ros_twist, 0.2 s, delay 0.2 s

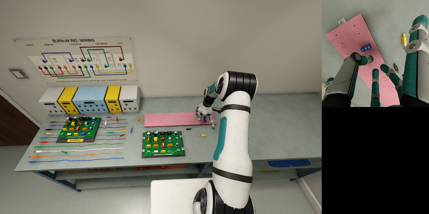R 641 -151 79, 0 1 -100, -19 98 1, 27, tips 0 -21 147, 110 -36 131, 12 18 147, -12 17 147, -113 -37 129. Base. Camera 22 182 922, 66 -3 -75, -4 -100 0

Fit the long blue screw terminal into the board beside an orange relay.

twist: {linear: {x: 0.011, y: -0.029, z: -0.029}, angular: {x: -0.01, y: -0.02, z: -0.15}}
gripper: {position: 0.027}
thumb: {thumb_x: 0.000, thumb_y: 0.000, thumb_z: 0.000}
index: {index_x: 0.000, index_y: 0.000, index_z: 0.000}
middle: {middle_x: 0.000, middle_y: 0.000, middle_z: 0.000}
ring: {ring_x: 0.000, ring_y: 0.000, ring_z: 0.000}
little: {little_x: 0.000, little_y: 0.000, little_z: 0.000}
cmd_vel: {linear: {x: 0.000, y: 0.000}, angular: {z: 0.00}}
